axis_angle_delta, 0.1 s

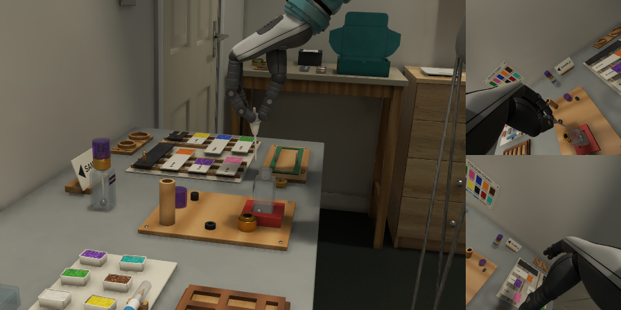R 469 -21 361, 0 0 -100, 100 0 0, 96, tips 15 -12 123, 21 106 124, 4 106 125. L 411 135 176, 0 0 -100, -93 -38 0, 3, tips 15 -36 124, 24 -56 125, 6 -54 125. Camera 223 833 332, 29 -91 -29, -95 -31 4

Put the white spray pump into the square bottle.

right position: 0.0 0.0 0.0
left position: -0.3 -0.2 -0.1; rotation: 0.53 -0.85 -0.02 0.5; gripper: 0.0; thumb: 0.1 -0.6 -0.2; index: -0.1 0.5 -0.2; middle: 0.0 0.1 -0.1
